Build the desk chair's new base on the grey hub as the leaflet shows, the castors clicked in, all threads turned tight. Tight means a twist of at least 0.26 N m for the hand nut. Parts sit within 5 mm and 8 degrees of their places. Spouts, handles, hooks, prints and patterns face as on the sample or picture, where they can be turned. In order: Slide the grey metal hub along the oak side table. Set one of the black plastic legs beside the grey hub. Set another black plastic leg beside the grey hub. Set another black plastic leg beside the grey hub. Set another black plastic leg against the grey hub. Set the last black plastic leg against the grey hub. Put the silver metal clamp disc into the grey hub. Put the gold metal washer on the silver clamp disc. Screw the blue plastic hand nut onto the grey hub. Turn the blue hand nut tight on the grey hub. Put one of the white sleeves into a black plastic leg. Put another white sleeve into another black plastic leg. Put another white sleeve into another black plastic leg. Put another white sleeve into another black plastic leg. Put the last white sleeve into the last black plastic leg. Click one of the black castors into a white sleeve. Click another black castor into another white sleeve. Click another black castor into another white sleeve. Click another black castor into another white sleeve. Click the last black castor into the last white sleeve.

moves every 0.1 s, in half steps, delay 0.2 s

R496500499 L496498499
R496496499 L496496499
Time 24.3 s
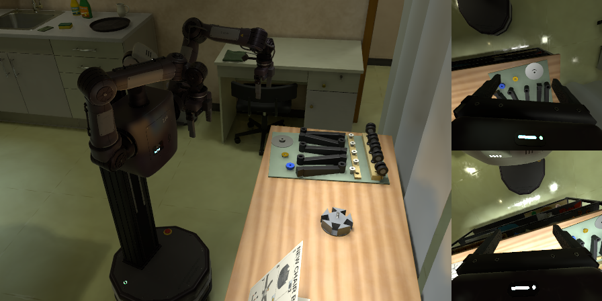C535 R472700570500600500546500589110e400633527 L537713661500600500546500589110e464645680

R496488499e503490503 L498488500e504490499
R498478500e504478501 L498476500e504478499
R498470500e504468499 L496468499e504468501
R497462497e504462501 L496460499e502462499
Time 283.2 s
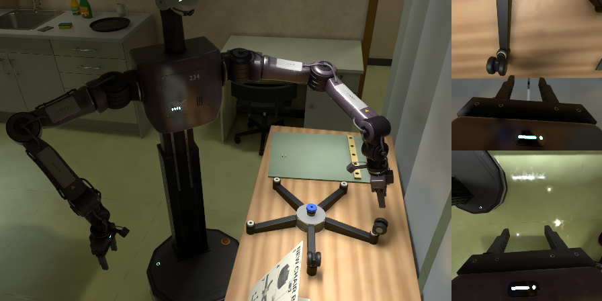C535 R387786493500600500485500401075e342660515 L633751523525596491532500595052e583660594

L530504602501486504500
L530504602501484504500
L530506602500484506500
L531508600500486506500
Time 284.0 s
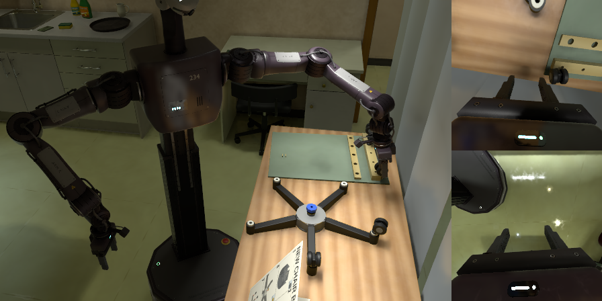C535 R387786492500600500485500401075e342660515 L648754567519598498510501600052e582656613

L518506560501490502500
L511504540
L504500526500498500500
L501498513500498500500
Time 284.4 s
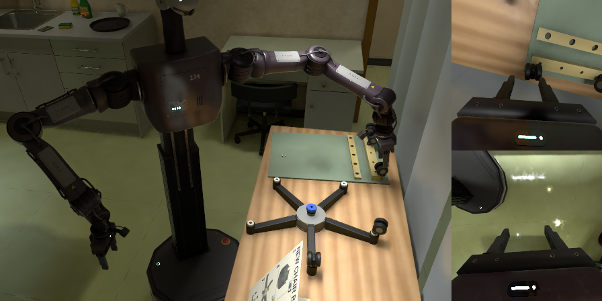C535 R387786492500600500485500401075e342660515 L653756583516599500501500600052e581657615

hold
hold
hold
hold
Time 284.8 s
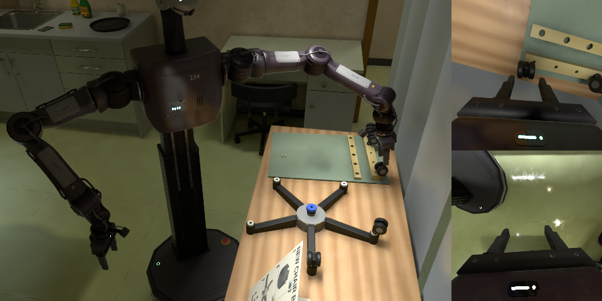C535 R387786492500600500485500401075e342660515 L654756585516599500500500600052e581657615

hold
L496496499
hold
hold
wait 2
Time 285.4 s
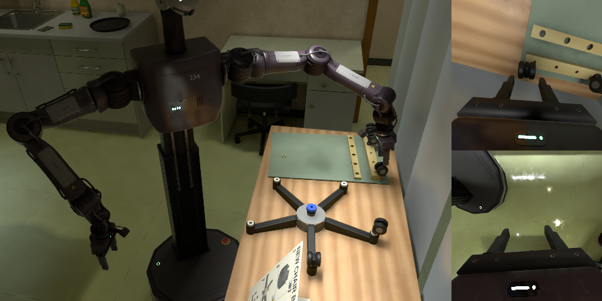C535 R387786492500600500485500401075e342660515 L654756584516599500500500600052e581657615

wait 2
L496510499
L498526500500500502500
L502542500
L506552500
L504544501
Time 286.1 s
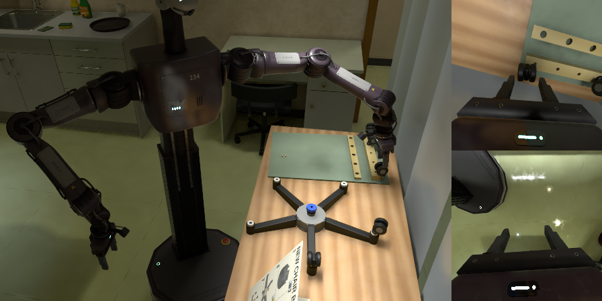C535 R387786492500600500485500401075e342660515 L654761584515599500500500600052e582660611

L502528500
L500510502
hold
hold
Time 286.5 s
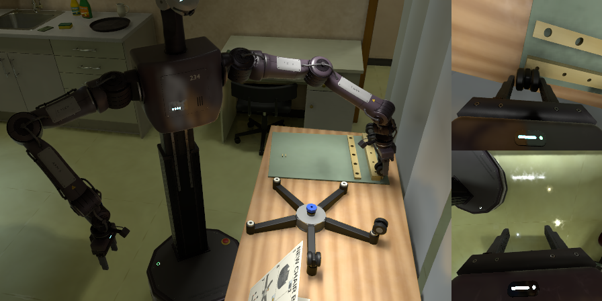C535 R387786492500600500485500401075e342660515 L655769584515599500500500600052e582664606

L496498499500500498460
L498498500500500500460
L498498501500500500460
Le500494498
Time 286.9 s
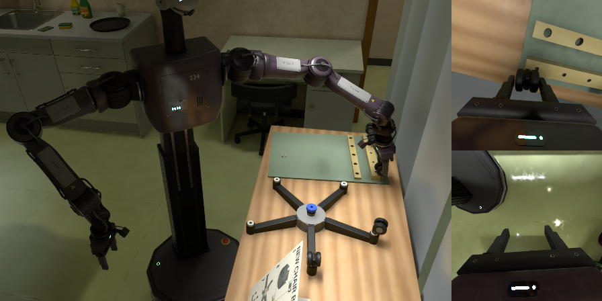C535 R387786492500600500485500401075e342660515 L655769584515599500500500600052e582664606

hold
L498496501500500500460
L498496501500500500490
L498498500500500500490
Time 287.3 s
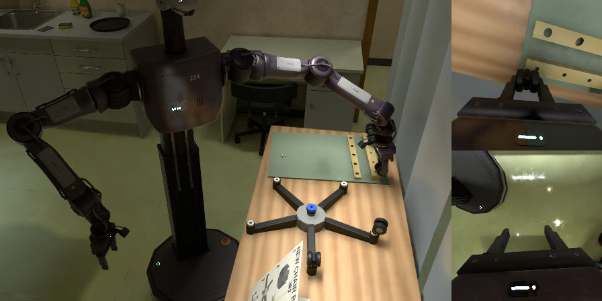C535 R387786492500600500485500401075e342660515 L655769584515599500500500600041e582663606

L498498501500500500490
hold
L496496501
hold
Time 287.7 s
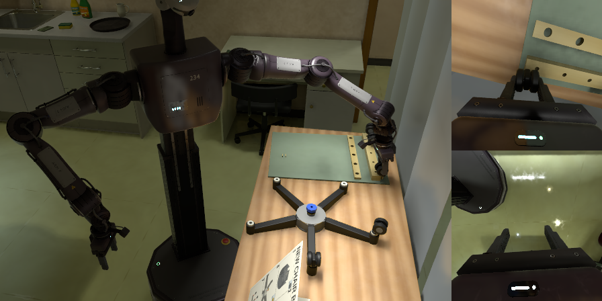C535 R387786492500600500485500401075e342660515 L655769584515599500500500600041e582664606

hold
hold
L498486501
L498474501
L498456501
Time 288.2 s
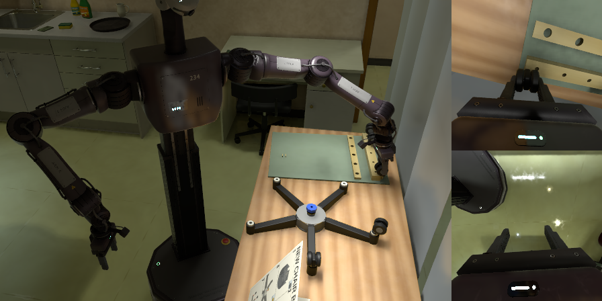C535 R387786492500600500485500401075e342660515 L655769584515599500500500600041e582663607

L498444501
L496450501
L496466501
L498482501
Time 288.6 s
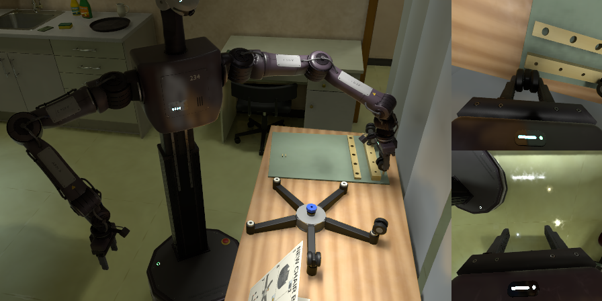C535 R387786492500600500485500401075e342660515 L655759584515599500500500600041e582658611

hold
hold
hold
B494503496
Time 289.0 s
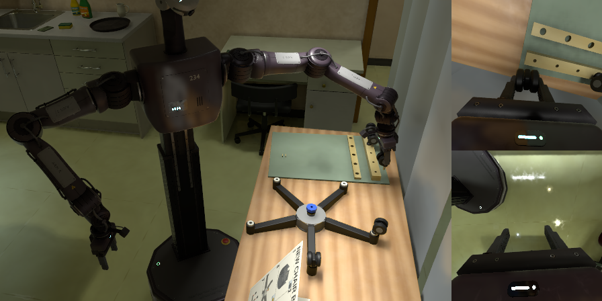C535 R387786492500600500485500401075e342660515 L655756584515599500500500600041e582658612

B484509488
B472515480
B462521473
B453525468
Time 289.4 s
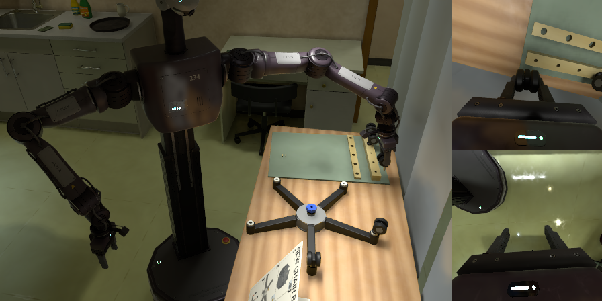C535 R386786498500600501482501402075e340660526 L655756583515599500503499600041e583657615

B448528464
B446530462
B447530462
B449528463
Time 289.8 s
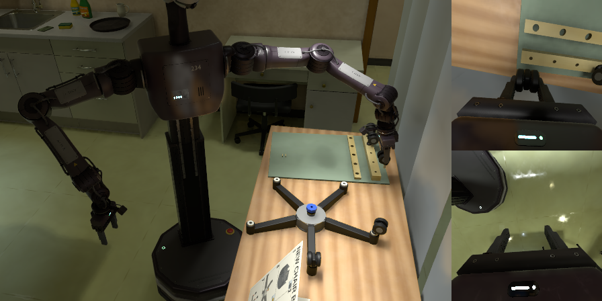C535 R379785530500600500472500404075e337660563 L657756588515599498513500599041e589657626

B454525467
B462521473
B471516480
B481510487
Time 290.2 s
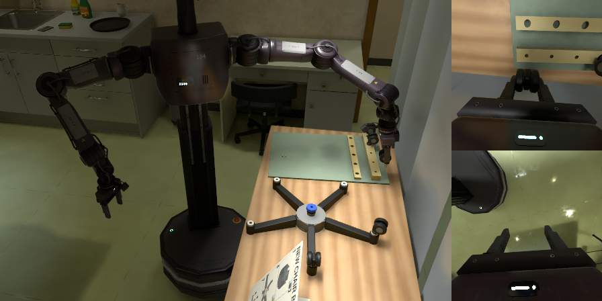C535 R377785562500600500462500407075e338660597 L659756590515599497523500597041e594658634

B493504494
hold
hold
hold
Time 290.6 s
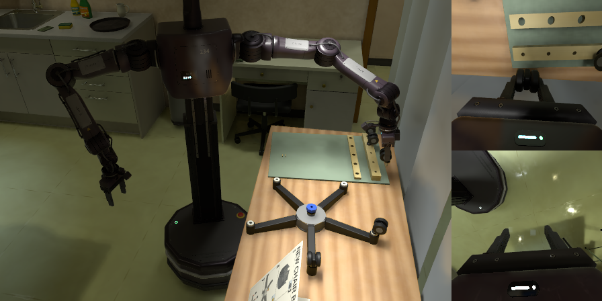C535 R377785572500600500459500409075e339660605 L660756591515599496526500596041e596658636

hold
hold
hold
hold
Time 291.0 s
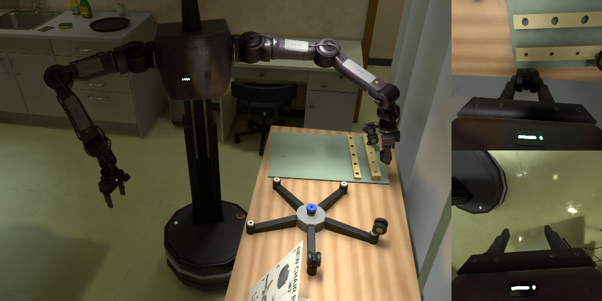C535 R377786571500600500459500409075e339660605 L659756589515599496526500596041e596657636

hold
hold
L484496500500502500500
L466496498500506500500
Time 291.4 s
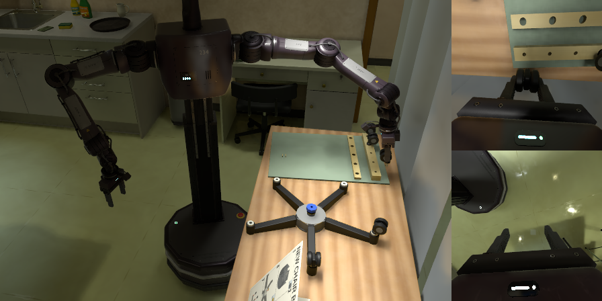C535 R377786571500600500459500409075e339660605 L659756590515599496526500596041e596658636

L440498493500512500500
L416498489500518500500
L402496486500520500500
L395496484500522500500
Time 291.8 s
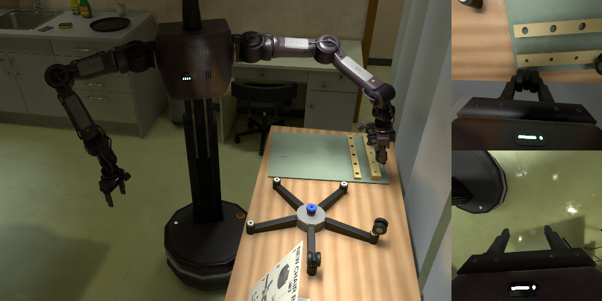C535 R377785572500600500459500409075e339660605 L650756588515599496533499594041e596654644

L393498484500522502500
L393500484500522502500
L393500484500522502500
L395498484500522500500
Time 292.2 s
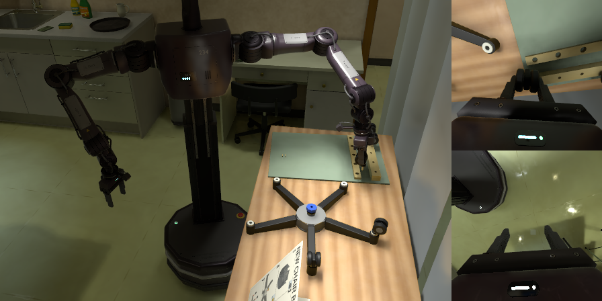C535 R377786571500600500459500409075e339660605 L628756585514599493548499588041e596650651

L395498484500522500500
L393498484500522502500
L395498484500522502500
L395498484500522500500
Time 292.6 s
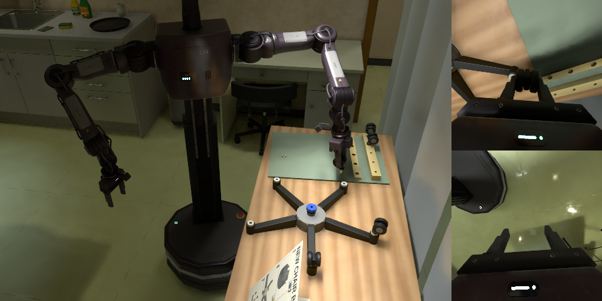C535 R377786571500600500459500409075e339660605 L605756581512599491562499579041e596650652

L395500484500522500500
L395500484500522500500
L397500485500522500500
L397500485500522502500
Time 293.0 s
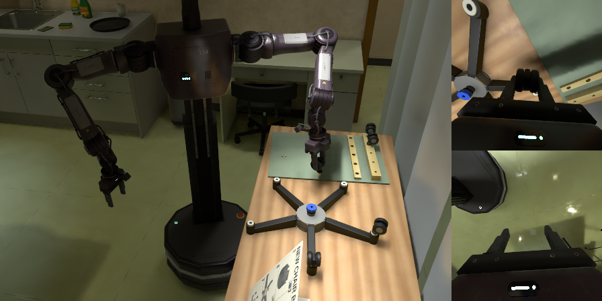C535 R377786571500600500459500409075e339660605 L582756578511599489574499567041e596653646

L399500485500522502500e498524442
L406502487500520500500e496522435
L423500487500516500500
L438502493500512500500
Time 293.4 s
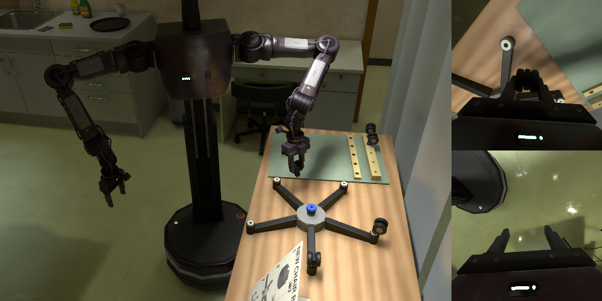C535 R377786571500600500459500409075e339660605 L559757574508599487585500553041e596658634

L458502496500508500500
L475500500500506500500
L489498501
hold
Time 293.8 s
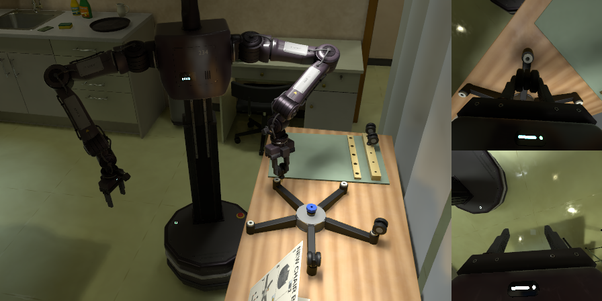C535 R377786571500600500459500409075e339660605 L547757572508599487589499546041e594661627

hold
hold
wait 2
L503500503
L503502503
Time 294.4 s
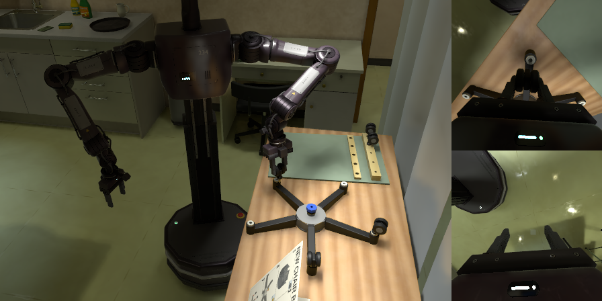C535 R377786571500600500459500409075e339660605 L546757572507599486589499546041e594662626

hold
hold
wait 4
L497498514
L493498527500500502500
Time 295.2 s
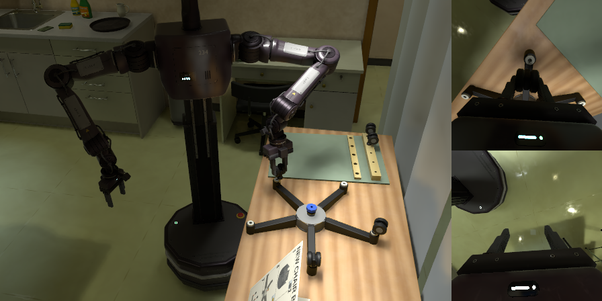C535 R377786571500600500459500409075e339660605 L547758572507599486589499546041e594662627

L490498533
L490498531
L495502521502500500500
L499506512
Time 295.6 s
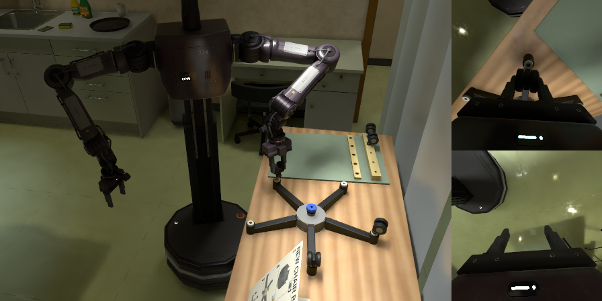C535 R377786571500600500459500409075e339660605 L545757577507599486589500545041e595661630

L499510506
L499514504
L500520502
L501524502
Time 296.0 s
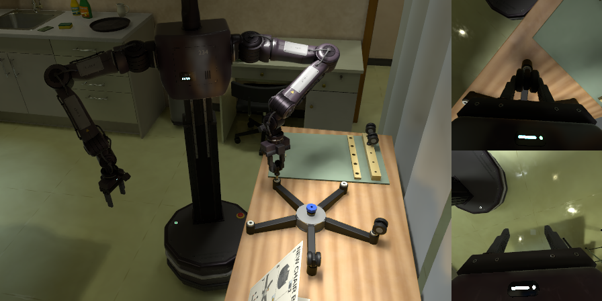C535 R377786571500600500459500409075e339660605 L544759580507599487589500545041e595662630

L501522502
L500518502
L500514502
L500512502
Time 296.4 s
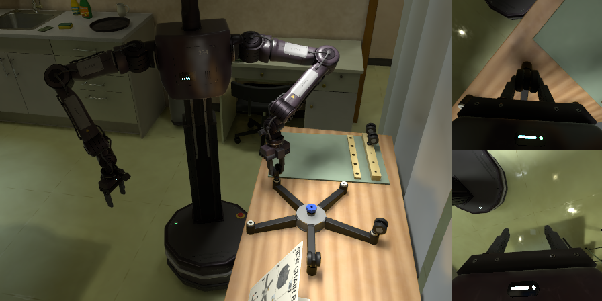C535 R377786571500600500459500409075e339660605 L544764580506599487589500546041e594663629

L501516502
L501520502
L501522502
hold
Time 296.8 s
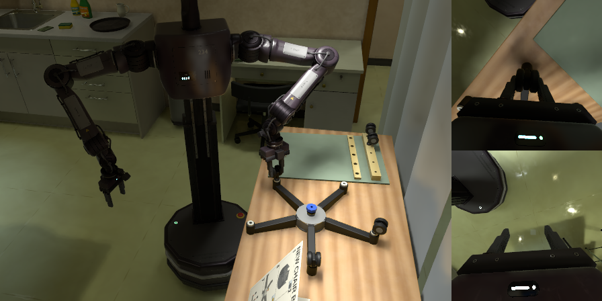C535 R376786572500600500459500409075e339660605 L544765580507599486589500546041e594663629

hold
L501510502
L501502502501500502511
L501500502
hold
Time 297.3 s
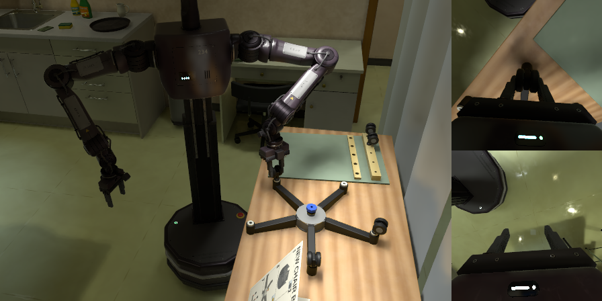C535 R377786571500600500459500409075e339661605 L544765580507599486589500546041e594664629

hold
hold
hold
hold
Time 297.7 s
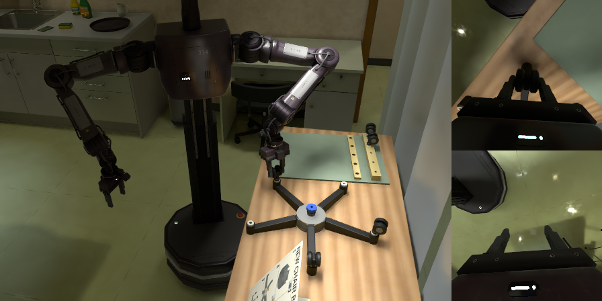C535 R377786571500600500459500409075e339660605 L544765580507599487589500545052e594663629

hold
L500482502
L501466502
L507450506500498500500
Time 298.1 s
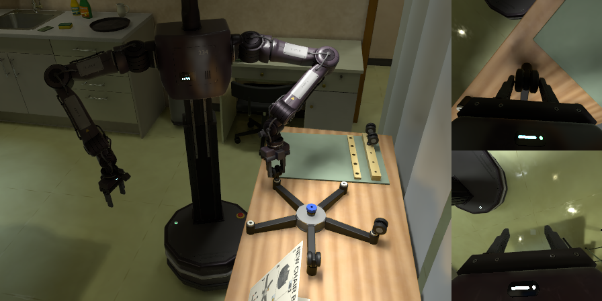C535 R377786571500600500459500409075e339660605 L544764580506599487589500546052e595663629

L517440513498494500500
L547452534498490500500
L575474554497486497500
L589490565497484497500
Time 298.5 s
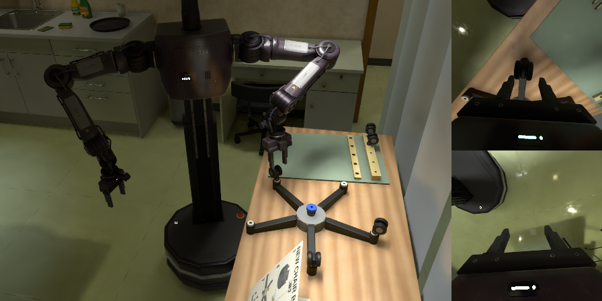C535 R377786571500600500459500409075e339660605 L550753583507599486587500549052e596657639

L593496566497484497500
L593498564496482499500e472448604
L591498564497482497500e466458597
L589498563497484497500
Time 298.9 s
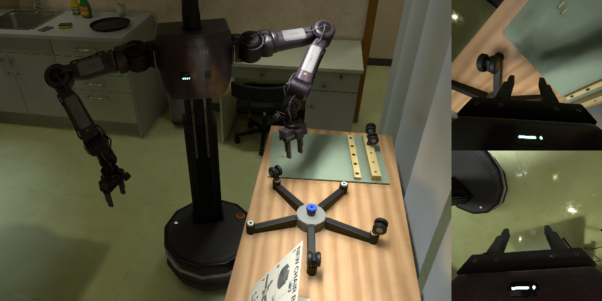C535 R377786572500600500459500409075e339660605 L570751597511598485580500560052e593644664

L591500566499484498500
L593500566499484498500
L591500566497484497500
L591500566497482497500
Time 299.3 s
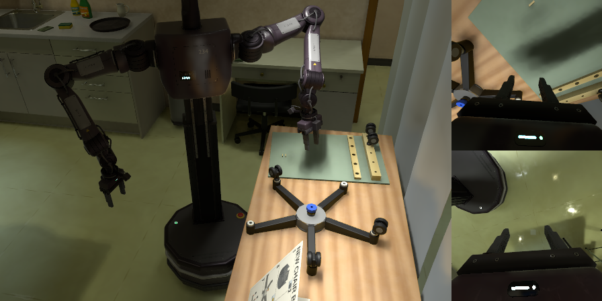C535 R377786571500600500459500409075e339660605 L590751610514598485572500570052e585636679

L591502566499482498500e474488531
L591502564499484496500
L591502564497484495500
L591504566497482497500
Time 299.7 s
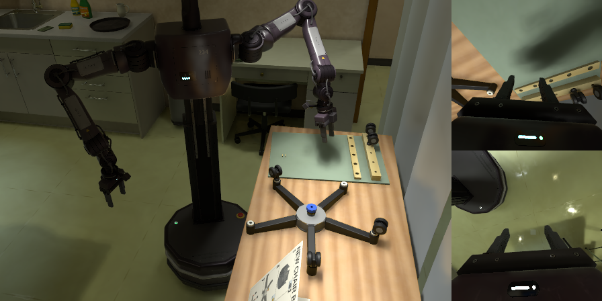C535 R377786572500600500459500409075e339661605 L610752624518597485562500578052e579632686

L591506566499482498500
L591506566499484496500
L589508565499484496500
L589508565499482496500
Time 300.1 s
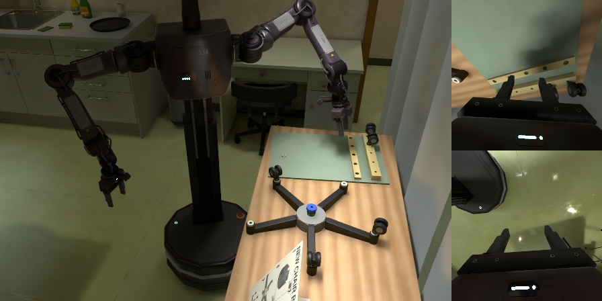C535 R377786571500600500459500409075e339661605 L631753638522597487551500586052e579632686

L589506565497482495500
L587506565499484496500
L584504560499486496500
L569504552499486498500
